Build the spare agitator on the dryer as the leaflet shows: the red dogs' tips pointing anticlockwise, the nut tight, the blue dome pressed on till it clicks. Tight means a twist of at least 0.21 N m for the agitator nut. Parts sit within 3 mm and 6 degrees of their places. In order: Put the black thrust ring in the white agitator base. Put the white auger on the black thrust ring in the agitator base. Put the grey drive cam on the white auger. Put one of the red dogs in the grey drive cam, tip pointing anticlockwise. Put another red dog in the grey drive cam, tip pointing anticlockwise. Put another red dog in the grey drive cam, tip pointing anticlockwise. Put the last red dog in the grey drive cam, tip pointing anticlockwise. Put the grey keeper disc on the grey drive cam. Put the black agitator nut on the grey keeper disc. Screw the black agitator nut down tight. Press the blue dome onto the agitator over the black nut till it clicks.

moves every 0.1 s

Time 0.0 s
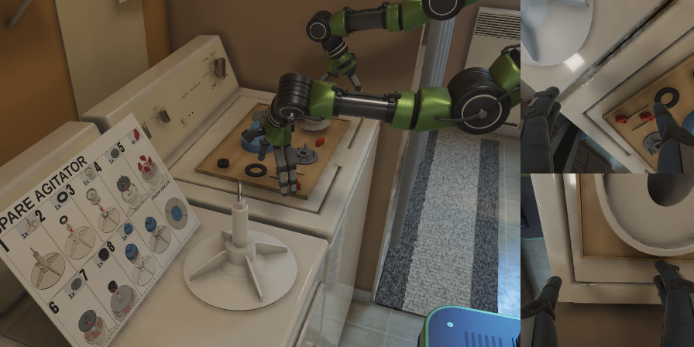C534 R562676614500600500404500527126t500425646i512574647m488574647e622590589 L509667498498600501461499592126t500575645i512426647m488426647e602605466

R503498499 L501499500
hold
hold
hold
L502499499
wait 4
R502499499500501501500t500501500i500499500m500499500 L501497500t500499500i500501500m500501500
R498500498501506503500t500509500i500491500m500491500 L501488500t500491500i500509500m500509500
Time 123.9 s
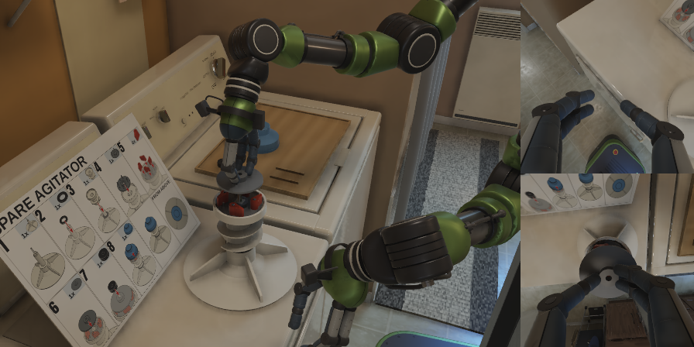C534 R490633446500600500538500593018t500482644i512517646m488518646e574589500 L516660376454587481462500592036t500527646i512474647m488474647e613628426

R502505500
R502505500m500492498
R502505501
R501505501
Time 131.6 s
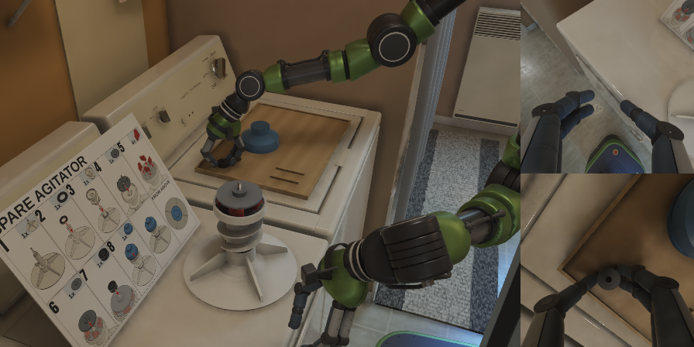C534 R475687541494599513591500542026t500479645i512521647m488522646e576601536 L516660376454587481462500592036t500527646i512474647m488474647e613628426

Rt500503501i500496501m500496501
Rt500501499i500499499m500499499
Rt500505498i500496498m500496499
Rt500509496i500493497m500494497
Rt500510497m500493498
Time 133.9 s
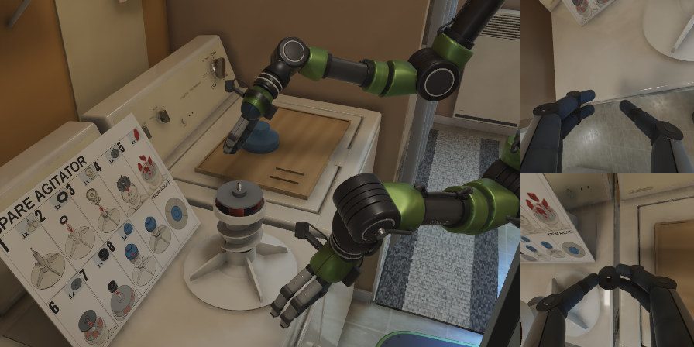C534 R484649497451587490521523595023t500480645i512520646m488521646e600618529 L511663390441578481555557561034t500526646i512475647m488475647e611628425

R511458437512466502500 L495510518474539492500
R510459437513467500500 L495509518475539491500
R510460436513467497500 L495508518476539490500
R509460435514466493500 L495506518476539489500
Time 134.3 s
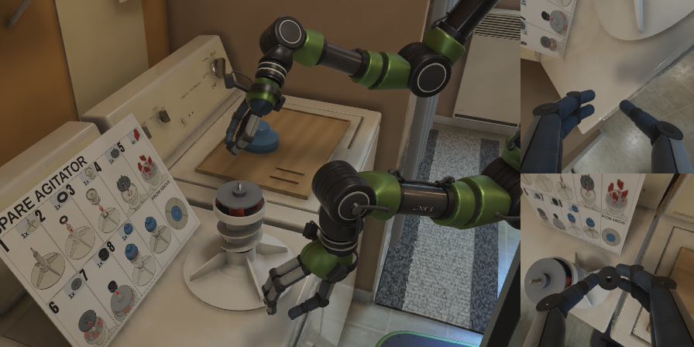C534 R487635475455588484482508598023t500480645i512520646m488521646e590611520 L509667396441579485579561510034t500526646i512475647m488475647e610628426

R509461436515465489500 L495505517477540489500
R507465441514468486500 L496505516479539490500
R506471448513471483500 L496504515481537491500
R505484460511477483500 L497503515482537491500
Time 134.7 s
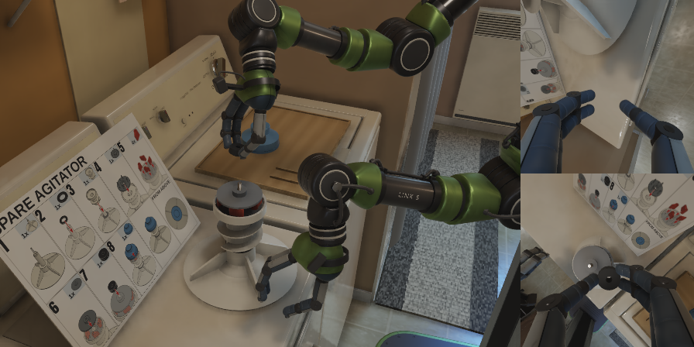C534 R489624454475596487446498584023t500480645i512520646m488521646e572591506 L507669401445583491577547457034t500526646i512475647m488475647e609628426

R505501472508484487500 L496503516483539491500
R505515485504491492500 L496502517483541491500
R504519495 L496502517484543492500
R503515500 L496502517485544493500
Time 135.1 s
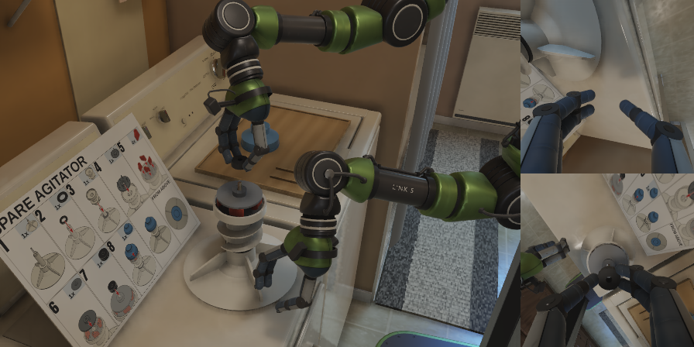C534 R490626446489599491434500575023t500480645i512520646m488521646e565575499 L505670407451587499550527418034t500526646i512475647m488475647e610628426

R502508501 L496502517486545494500
L496502516488545496500
L496502515489546497500
L496502514491547498500
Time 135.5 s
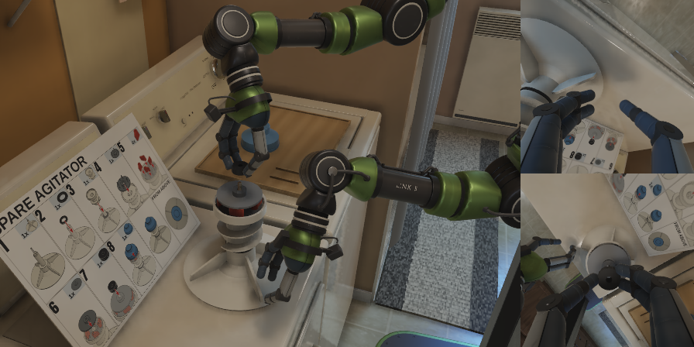C534 R490629446489599491434500575023t500480645i512520646m488521646e565574499 L504671413460591510500511401034t500526646i512475647m488475647e612628426

L496502514493547499500
L495501514495547501500
L495501514497547503500
L495502514499546504500
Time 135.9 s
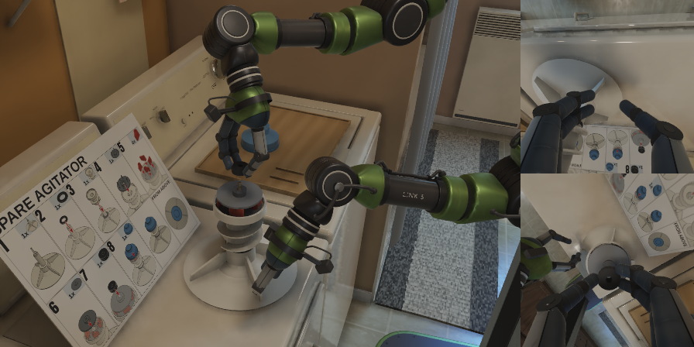C534 R490629446489599491434500575023t500480645i512520646m488521646e565575499 L502673418470592524446505416034t500526646i512475647m488475647e614628427

L496503513501544505500
L495504511502539506500
L496506510503533507500
L496508510503524505500
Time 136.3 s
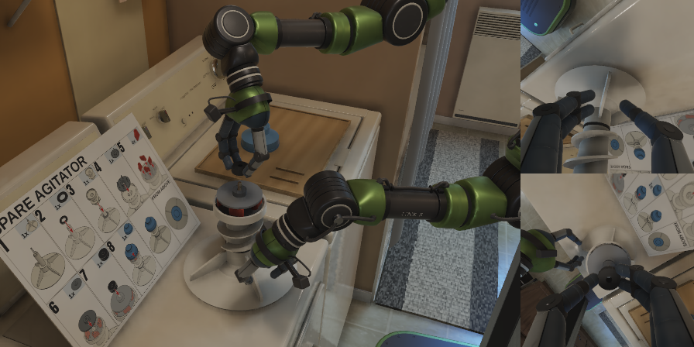C534 R490629446489599491434500575023t500480645i512520646m488521646e565575499 L500674422480590538413501451034t500526646i512475647m488475647e612628426

L498511510502513503500
L498511508
hold
hold
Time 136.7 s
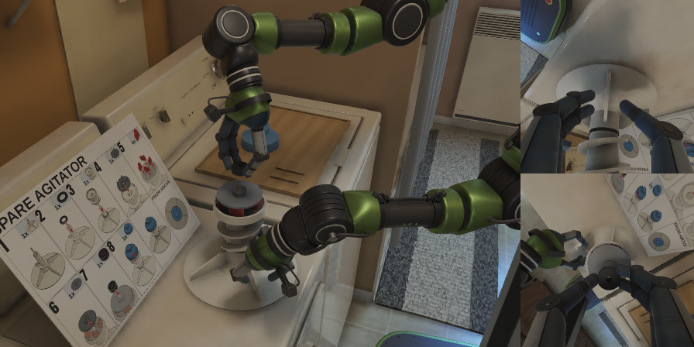C534 R490629446489599491434500575023t500480645i512520646m488521646e565575499 L499678425483589542408500462034t500526646i512475647m488475647e610628426

hold
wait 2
R502499501 Lt500496500i500504500m500504500
R502501501 L501501501t500495500i500505500m500505500
R502503501 L501503502t500495500i500505500m500505500
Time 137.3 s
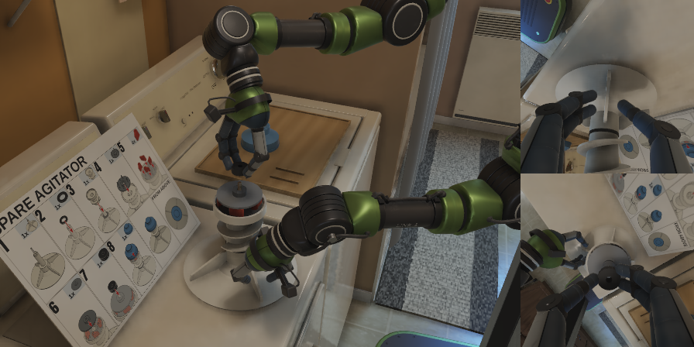C534 R490629446489599491434500575023t500480645i512520646m488521646e565575499 L499679425483589542408500461027t500522646i512478647m488478647e610628426

R501505500501500500500 L500504503t500495500i500505500m500505500
R501505500 L500505503t500497499i500502499m500502499
R501505500 L500505503t500488495i500509497m500509497
R502506501 L500505503t500496498i500503499m500503499
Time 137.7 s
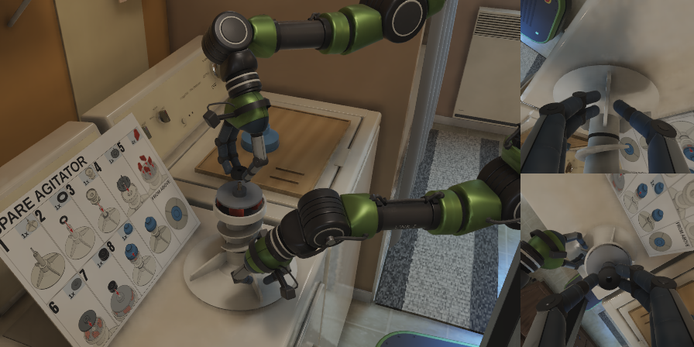C534 R490631446490599492434499575023t500480645i512520646m488521646e564573498 L498681426483589542408500461012t500514643i512484645m488484645e610628426

R502505501 L500505503t500490497i500508498m500508498
R502505501 L501505503500499500500t500505503i500498502m500498502
R502505501 L501504504t500499500i500501500m500501500
R502505501 L500504504t500507503i500496502m500496502
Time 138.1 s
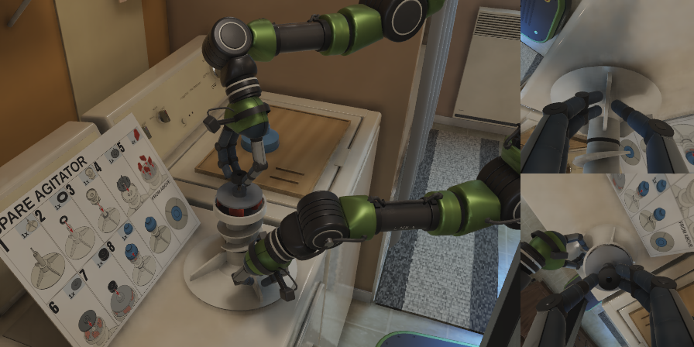C534 R490634446490599492434499575023t500480645i512520646m488521646e564572498 L498683427482589542408500461010t500514644i512486645m488486645e610628426

R502505501 L500505504
R502505501 L500505503
R502506501
R502505501
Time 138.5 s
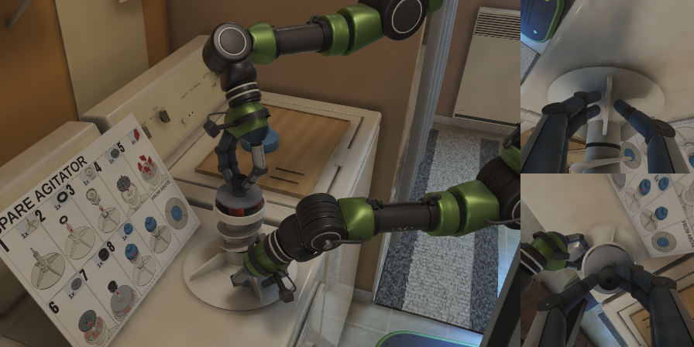C534 R490636446490599492434499575023t500480645i512520646m488521646e563572498 L498684428482589542408500461017t500518646i512484647m488484647e609628426

hold
R502501501
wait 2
Lt500496500i500504500m500504500
Lt500495500i500505500m500505500
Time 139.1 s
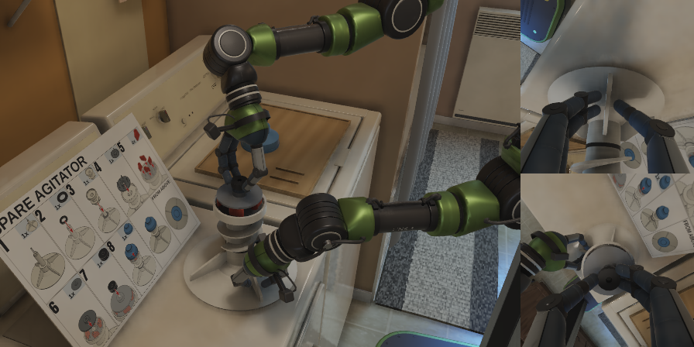C534 R490637446489599492434499575023t500480645i512520646m488521646e563571498 L498684428482589542408500461014t500516646i512485647m488485647e609628426

Lt500495500i500505500m500505500
R502500501500502500500 Lt500495500i500505500m500505500
R502500501500509500500 Lt500495500i500505500m500505500
R502500501500517500500 Lt500495500i500505500m500505500
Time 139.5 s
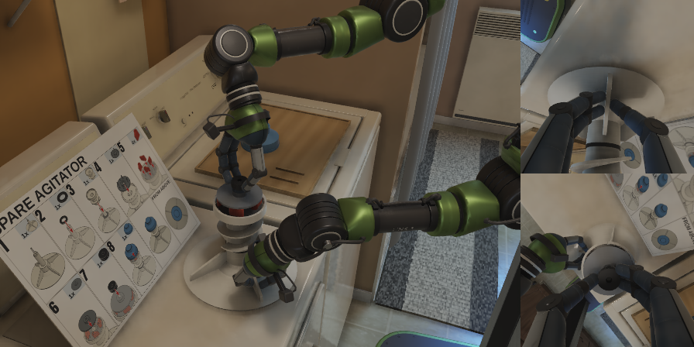C534 R490637446489599492438499579023t500480645i512520646m488521646e564573498 L498684428482589542408500461004t500511646i512490647m488490647e609628426

R502500501500530500500 Lt500500499i500503500m500506500
R501500500500540500500 Lt500489495i500509496m500509496
R501500500500547500500 Lt500479488i500517491m500516491
R501500500499550500500 Lt500470482i500523487m500522487
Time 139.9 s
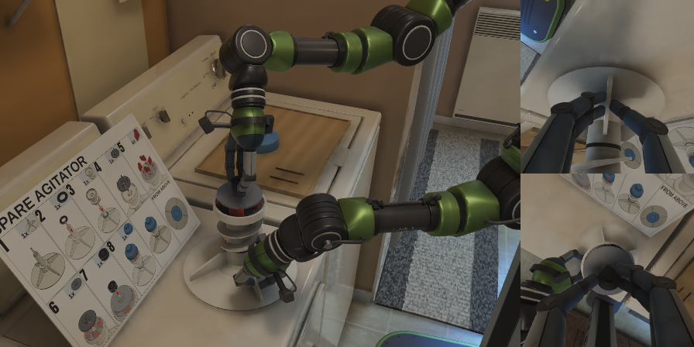C534 R490637446487599499480499598023t500480645i512520646m488521646e571585500 L498684428482589542408500461000t500510645i512492646m488492646e609628426

R501500500499551501500 Lt500472482
R501499501499551501500
R501499501500551501500 Lt500473483
R501499501500550501500 Lm500522488
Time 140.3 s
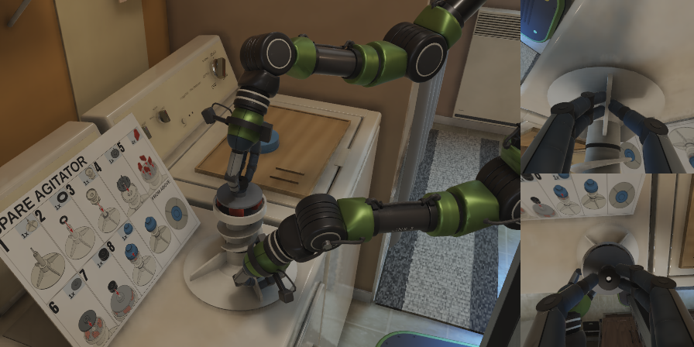C534 R489637446489599506540499592023t500480645i512519646m488521646e578594499 L498685428482589542408500461000t500509644i512492646m488492646e609628426

R501500500500545501500
R501499501500538501500
R502499500500525501500
hold
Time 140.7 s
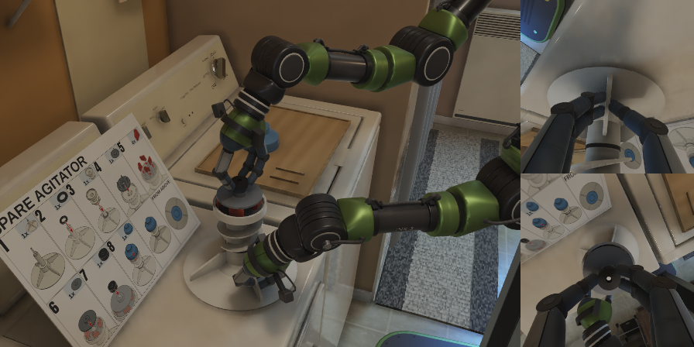C534 R489637446492599510574499568023t500480645i512520646m488521646e581595496 L498685428482589542408500461000t500509644i512492646m488492646e609628426

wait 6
L501497500
hold
hold
R502499501t500506498i500495499m500494498
Rt500502500i500498500m500498500
Rt500499500i500501500m500501500
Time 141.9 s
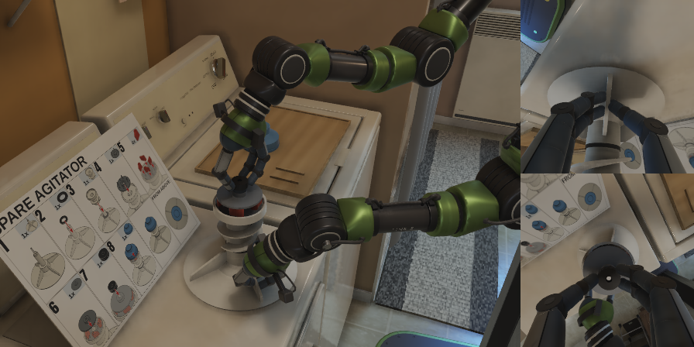C534 R489637446492599510574499567024t500480645i512520647m488522646e581595496 L498684428483589542408500461000t500509644i512492646m488492646e609628426

R502500501500498500500t500498500i500502500m500502500
R502500501500491499500t500497500i500503500m500503500
R503499501500482499500t500496500i500504500m500505500 Lt500474485
R503498501501468498500m500503500
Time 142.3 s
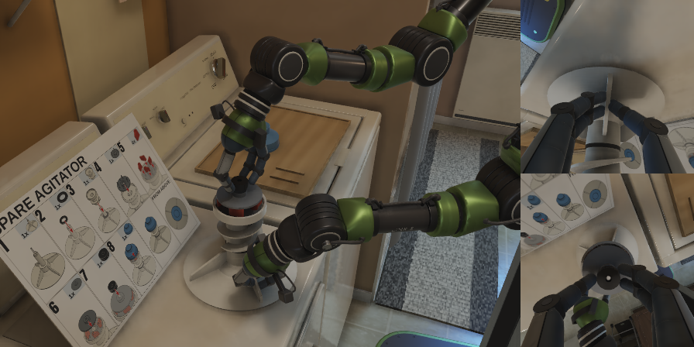C534 R490637445492599510565498576032t500476645i512524647m488525646e580595496 L498684428483589542408500461000t500509644i512492646m488492646e609628426

R503499502503456498500t500497500i500503500
R503499501507446498500t500498500
R504499500511441498500t500498500
R504498499514438499500i500501500
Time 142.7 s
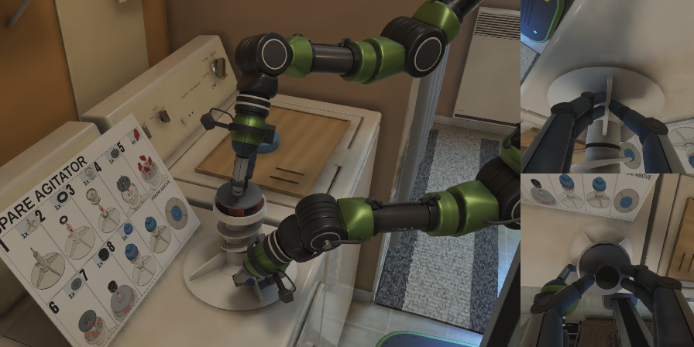C534 R490637446487598513506488599036t500473645i512526647m488526646e576590497 L498684428482589542408500461000t500509645i512492646m488492646e609628426

R504499500515436499500
R504499501513435501500
R504498502510435502500
R504498503507435503500
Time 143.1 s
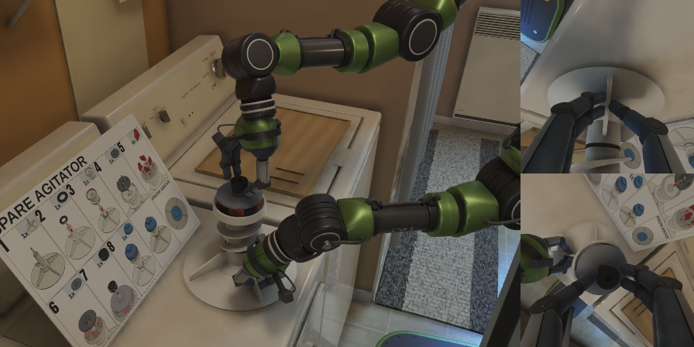C534 R490637446474596513436473572037t500473645i512526647m488526646e571580493 L498684428482589542408500461000t500509645i512492646m488492646e609628426

R504498503506435503500
R504499503506435503500
R504499503506435502500
R503499503506435502500
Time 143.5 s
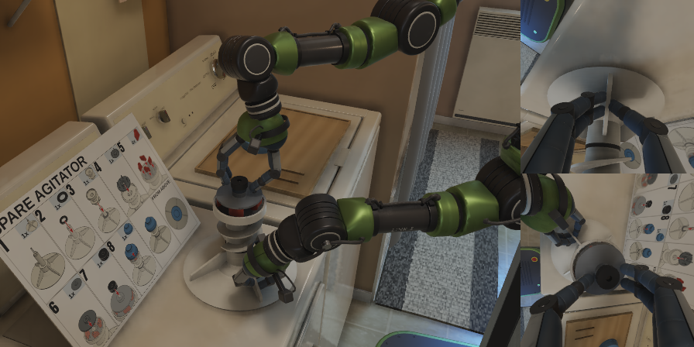C534 R490637446466594495406467504037t500473645i512526647m488526646e569577492 L498684428482589542408500461000t500509645i512492646m488492646e609628426

R503499503506435503500
R503499504507435503500
R502498504507435503500
R501498503507435503500
